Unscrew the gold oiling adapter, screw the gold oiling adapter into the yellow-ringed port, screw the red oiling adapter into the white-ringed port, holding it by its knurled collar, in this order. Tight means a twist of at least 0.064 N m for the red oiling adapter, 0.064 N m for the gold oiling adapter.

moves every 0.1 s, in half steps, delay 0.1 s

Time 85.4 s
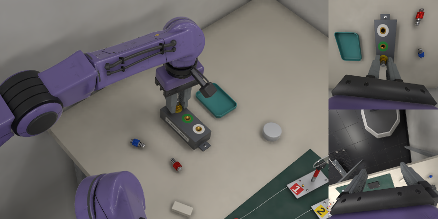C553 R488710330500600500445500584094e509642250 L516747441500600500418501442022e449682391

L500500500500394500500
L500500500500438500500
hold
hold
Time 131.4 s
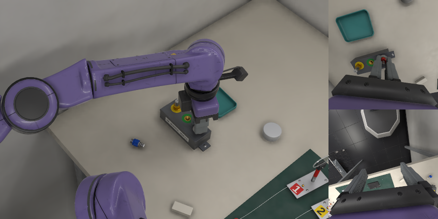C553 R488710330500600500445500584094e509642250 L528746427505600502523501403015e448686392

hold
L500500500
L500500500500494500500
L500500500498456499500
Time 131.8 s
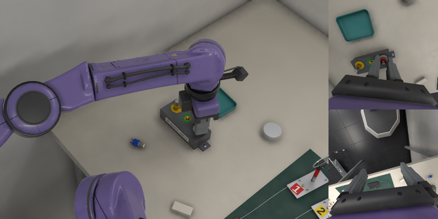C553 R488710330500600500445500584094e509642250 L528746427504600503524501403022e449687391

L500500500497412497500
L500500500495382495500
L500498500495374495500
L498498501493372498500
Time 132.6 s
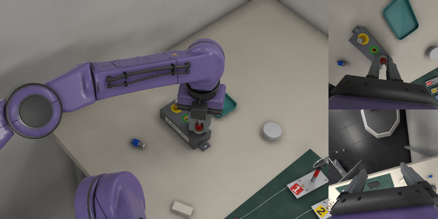C553 R488710330500600500445500584094e509642250 L528746427505600502600496493022e449686390

L500498500493372496500
L500498500495372495500e499498504
L498500501493372498500
L498500501493372498500
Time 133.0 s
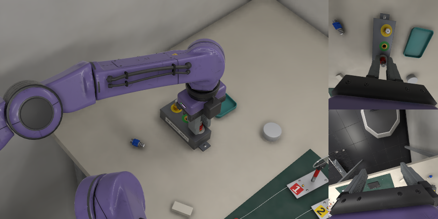C553 R488710330500600500445500584094e509642250 L528746427505600503574495567022e450685390

L499500498493372498500
L499500498495372497500
L499500498495374497500
L500500500495374497500
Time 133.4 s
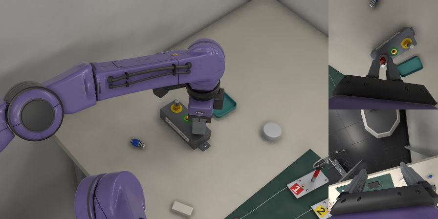C553 R488710330500600500445500584094e509643250 L528746427504600502502497600022e450685389

L500500500495374495500
L500500500495372495500
L500498500493372496500
L500498500493372496500
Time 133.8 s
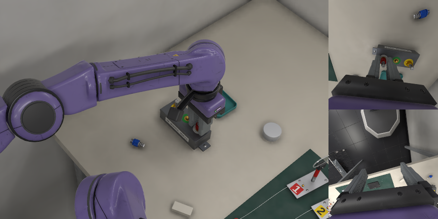C553 R488710330500600500445500584094e509643250 L528746427505600503429501570022e450684389

L500500500493372498500
L500500500495372497500
L500500500495374497500
L500498500495374495500
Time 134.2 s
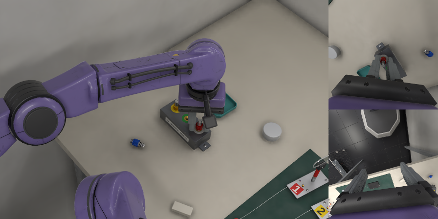C553 R488710330500600500445500584094e509643250 L528746427504600502400504496022e451684388

L500500500495372495500
L500500500495372495500
L500500500495380497500
L500498500495418497500
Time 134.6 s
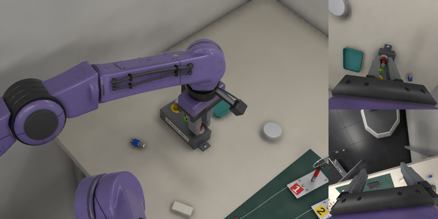C553 R488710330500600500445500584094e509643250 L528746427505600503434505425022e451683387

L500500500498460499500
hold
hold
hold
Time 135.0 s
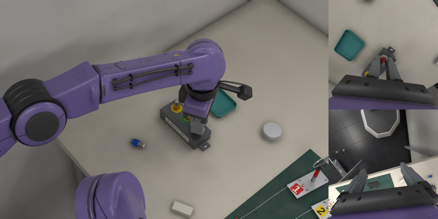C553 R488710330500600500445500584094e509643250 L528746427505600503466504406022e451683387

L500498500500502500489
hold
L500498500500500500500
hold
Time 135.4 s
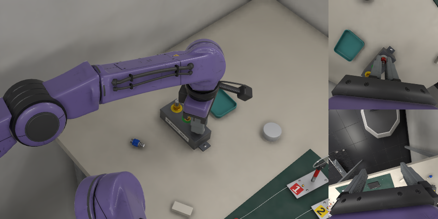C553 R488710330500600500445500584094e509643250 L528746427505600502465504406015e451683387

L500498500500508500495
L500498500502546501504
L500498500505590503500
L500498500507620502500e494498510
L500498500507630502500
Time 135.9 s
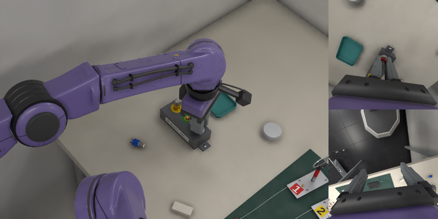C553 R488710330500600500445500584094e509643250 L528746427504600502443504418015e451684387

L500498500507630502500
L500498500507630502500
L500498500507632502500
L500498500507632502500
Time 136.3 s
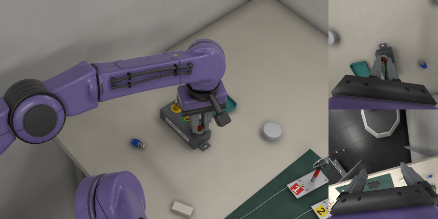C553 R488710330500600500445500584094e509642250 L528746427504600502401504487015e451684388

L500498500505632503500
L500498500505630503500
L500500500505630503500
L500500500507630502500
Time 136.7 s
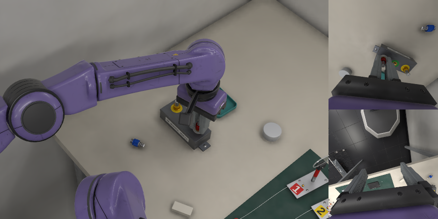C553 R488710330500600500445500584094e509642250 L528746427504600502424502565015e450684389

L500500500507632502500
L500500500507632504500
L500500500507632504500
L500500500507632504500
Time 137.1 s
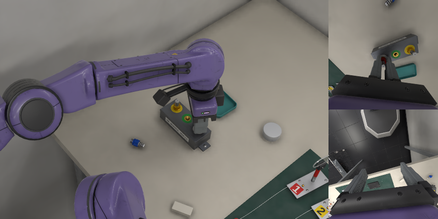C553 R488710330500600500445500584094e509642250 L528746427505600502497498600015e450684390

L500500500507630502500
L500500500509630502500
L500500500509630502500
L500500500507632502500
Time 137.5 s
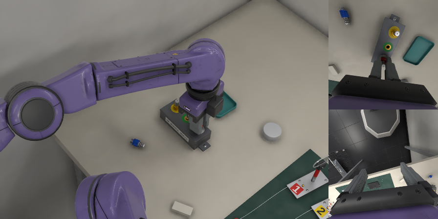C553 R488710330500600500445500584094e509642250 L528746427504600502572496569015e450685390

L500500500507632502500
L500500500507632502500e496508509
L500500500507632502500
L500500500507632502500
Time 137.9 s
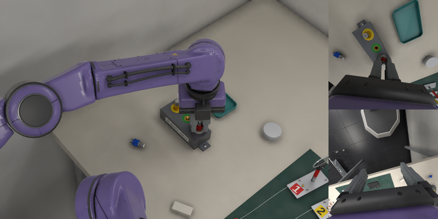C553 R488710330500600500445500584094e509642250 L528746427504600502600496493015e449685391

L500500500505630503500
L500500500505630503500
L500500500505630505500
L500500500507624502500
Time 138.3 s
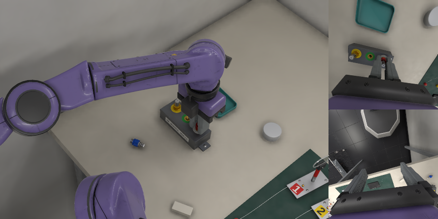C553 R488710330500600500445500584094e509642250 L528746427504600502562499421015e449687391

L500500500504586501500
L500500500502542501500
hold
hold
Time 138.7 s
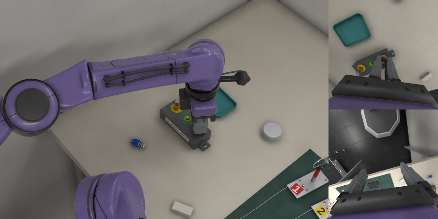C553 R488710330500600500445500584094e509642250 L528746427505600502508502400015e449687392

hold
L500500500502500499510
L500500500502500499507
hold
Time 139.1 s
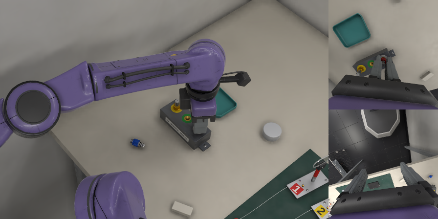C553 R488710330500600500445500584094e509642250 L528746427505600502508502400015e449687391

L500498500
L500498500500492500500
L500498500498454499500
L500500500495410497500
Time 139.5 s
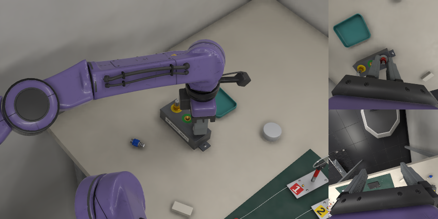C553 R488710330500600500445500584094e509642250 L528746427505600503509502400022e449686392

L500500500495380497500
L500500500493370498500
L500498500493368496500
L500500500495368495500
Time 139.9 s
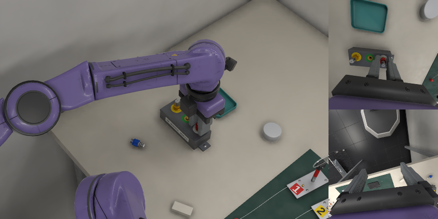C553 R488710330500600500445500584094e509642250 L528746427504600503567499426022e449686391

L498500501495370497500
L498500501493370498500
L500498500493368498500
L500498500495368497500
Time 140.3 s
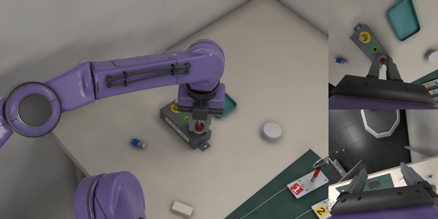C553 R488710330500600500445500584094e509642250 L528746427505600503600495501022e449685390

L500500500495368497500e496500501
L498500501495370495500
L498500501493370496500
L500498500493370496500
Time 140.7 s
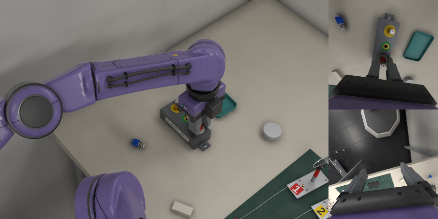C553 R488710330500600500445500584094e509642250 L528746427505600503566495575022e449685390

L501500498493368498500
L501500498493368498500
L499500498493368498500
L498500501495370495500
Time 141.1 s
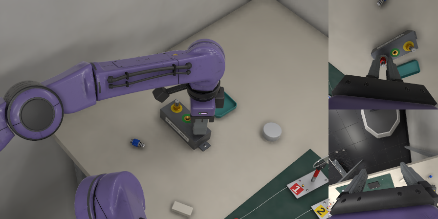C553 R488710330500600500445500584094e509642250 L528746427504600502489498599022e450685389

L498500501495370495500
L498500501495368497500
L502498499493368498500
L501498498493368496500
